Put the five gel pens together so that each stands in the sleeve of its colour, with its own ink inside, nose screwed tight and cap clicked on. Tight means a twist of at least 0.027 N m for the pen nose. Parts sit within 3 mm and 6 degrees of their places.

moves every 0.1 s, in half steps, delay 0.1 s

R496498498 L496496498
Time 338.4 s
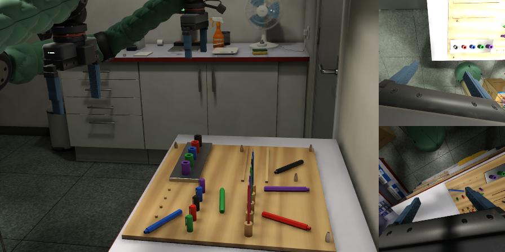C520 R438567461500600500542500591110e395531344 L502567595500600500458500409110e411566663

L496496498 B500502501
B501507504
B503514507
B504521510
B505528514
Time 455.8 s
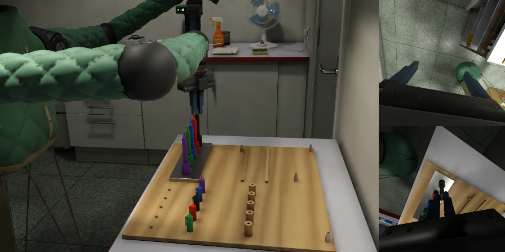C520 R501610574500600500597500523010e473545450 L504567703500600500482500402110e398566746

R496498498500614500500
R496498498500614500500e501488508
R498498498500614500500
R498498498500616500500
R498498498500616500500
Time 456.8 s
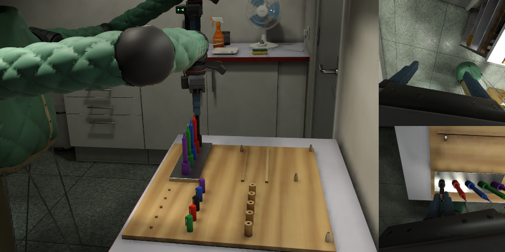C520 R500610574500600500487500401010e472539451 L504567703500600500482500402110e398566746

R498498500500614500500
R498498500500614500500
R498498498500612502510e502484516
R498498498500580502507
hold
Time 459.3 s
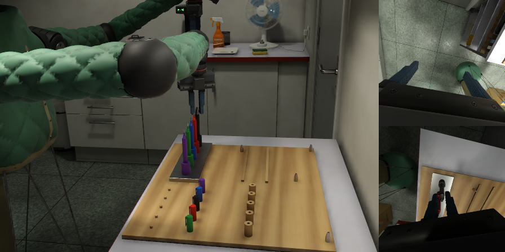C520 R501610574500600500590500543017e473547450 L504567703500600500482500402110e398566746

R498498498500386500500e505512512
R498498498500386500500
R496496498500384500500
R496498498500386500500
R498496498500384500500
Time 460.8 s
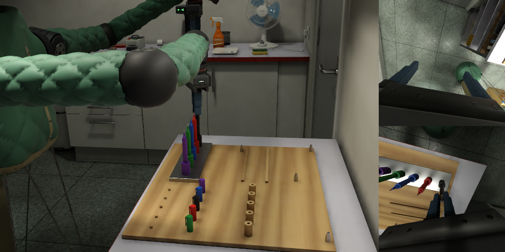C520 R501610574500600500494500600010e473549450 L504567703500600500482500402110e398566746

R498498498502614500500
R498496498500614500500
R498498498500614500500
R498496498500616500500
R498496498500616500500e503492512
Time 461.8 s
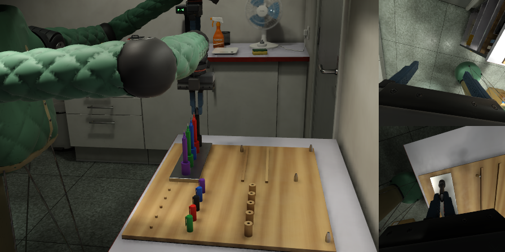C520 R501610574500600500588500452010e473544450 L504567703500600500482500402110e398566746

R498496498500616500500
R496496498500616500500
R496498496500614500500e501484510
R496498498500616500500
R498496498500616500500
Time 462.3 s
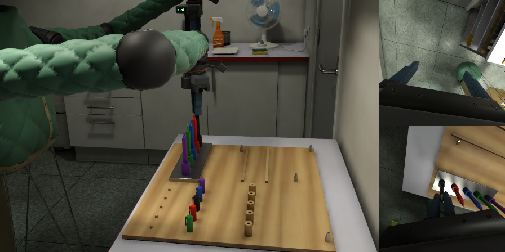C520 R501610574500600500516500401010e472539451 L504567703500600500482500402110e398566746

R498498498500616500500
R498498498500616500500
R498498498500616500500
R498496498500614500500
R498496498500596500510
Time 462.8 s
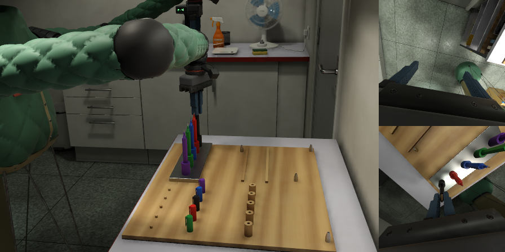C520 R501610574500600500418500443010e472535451 L504567703500600500482500402110e398566746

R496498498500554500507
hold
R498498498
hold
hold
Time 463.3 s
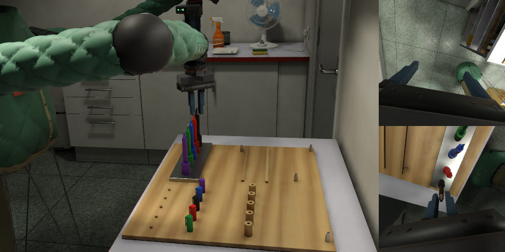C520 R501610574500600500407500464017e472534452 L504567703500600500482500402110e398566746

hold
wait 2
R498496498500456500500e505510510
R498496498500410500500
R498496498500386500500
R498496498500386500500
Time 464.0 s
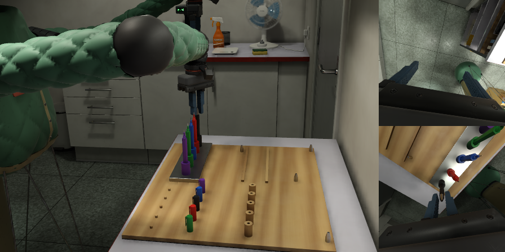C520 R501610574500600500436500423017e472537451 L504567703500600500482500402110e398566746

R498496498500384500500
R498498498500384500500e507522509
R496498498500386500500
R496496500502386500500
R498498498502384500500
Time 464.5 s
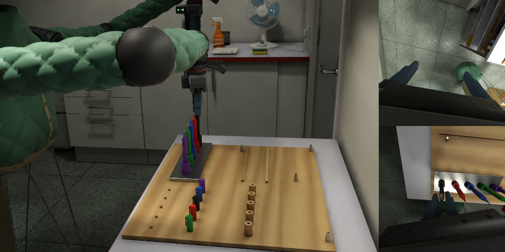C520 R500610574500600500531500405017e473541451 L504567703500600500482500402110e398566746

R500496498500384500500
R498498498500386500500e505516512
R496496500500384500500
R498496498502384500500
R498496498502384500500
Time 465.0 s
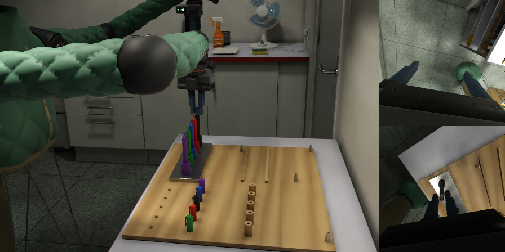C520 R501610574500600500599500488017e473545450 L504567703500600500482500402110e398566746

R498498496500386498500e505516510
R498498498500386498500
R498498498500388500500
R496498498500384500500
R498496498500384500500e503510508
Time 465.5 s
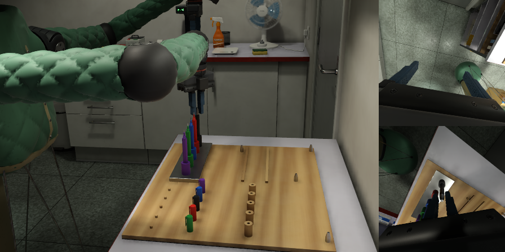C520 R501610574500600500571500571017e473548450 L504567703500600500482500402110e398566746

R498496498500384500500
R498496498500384500500
R498496500500386500500
R498498498500384500500
R498498498500388500483e505512512
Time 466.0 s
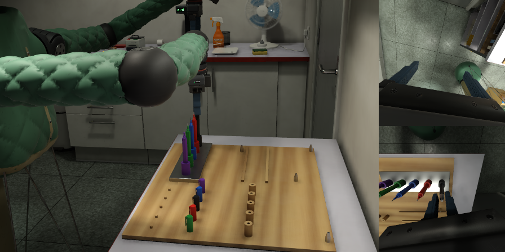C520 R501610574500600500467500595017e473550450 L504567703500600500482500402110e399567746

R498498498500422500500
R496498498500464500500
R496500498
R498498498500502500500
R498498498500538500500
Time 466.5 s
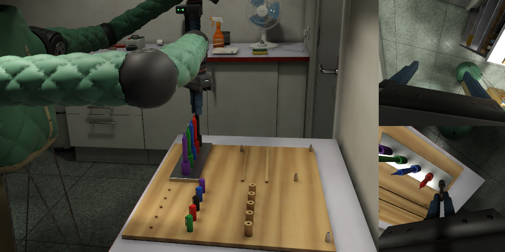C520 R501610574500600500445500583010e473550450 L504567703500600500482500402110e398566746

R498498498500580500500
R498498498500608500500
R498498498500616500500e503496512
R498498498500616500500
R498498498500614500500
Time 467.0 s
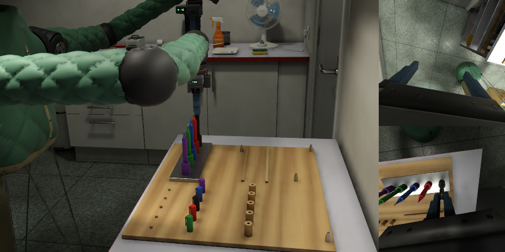C520 R501610574500600500528500596010e473549450 L504567703500600500482500402110e398566746

R498498498500614500500
R498498498500616498500e503494512
R498498498500616498500
R496498498500614500500
R496498498500614500500e503492512
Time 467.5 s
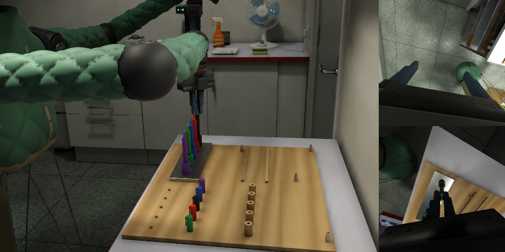C520 R501610574500600500596500527010e473546450 L504567703500600500482500402110e398566746

R498498498500616500500
R498498498500614500500
R498498498500616500500
R498498498500614500500
R498498498500614500500e503490514
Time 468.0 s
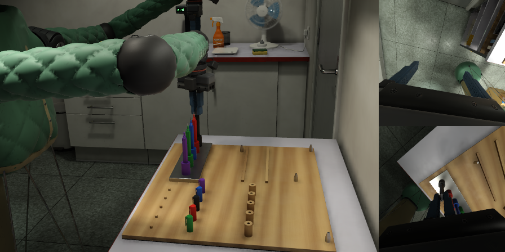C520 R501610574500600500566500425010e473543450 L504567703500600500482500402110e398566746

R498498498500614500500
R498498498500614500500
R496498498500614500500
R498498498500614500500e501486514
R498498498500616500500
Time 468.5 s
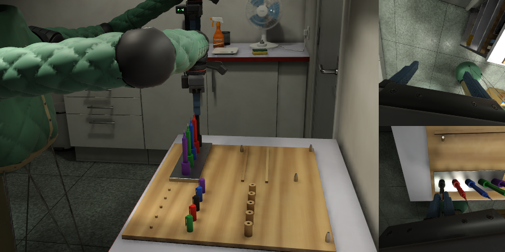C520 R501610574500600500481500402010e472539451 L504567703500600500482500402110e398566746

R498498498500616500500
R498498498500614500500
R498498498500614500510
R498498498500586500507
R496498498500544500500
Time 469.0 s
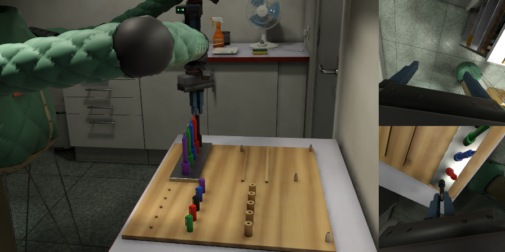C520 R501610574500600500409500459020e472535451 L504567703500600500482500402110e398566746

hold
hold
R498496498500472500500
R498498498500428500500
R498498498500396500500e507520509
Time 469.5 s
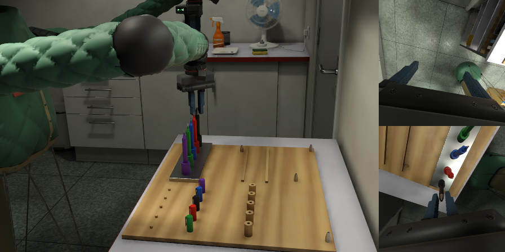C520 R500610574500600500417500444017e472536451 L504567703500600500482500402110e398566746

R498498498500386500500
R498496498500384500500
R498498498500384500500
R498496498500384500500
R498496498500384500500
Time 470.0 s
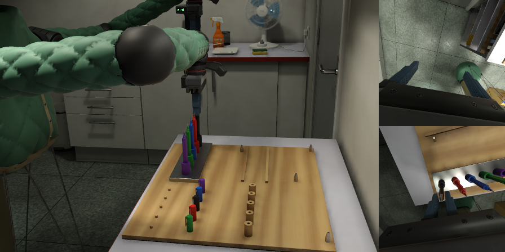C520 R501611574499600499504499400017e473540451 L504567703500600500482500402110e398566746

R498496500502386500500e505518508
R498498498502388500500
R498498498500386498500
R498498498500384498500
R496498498500386500500
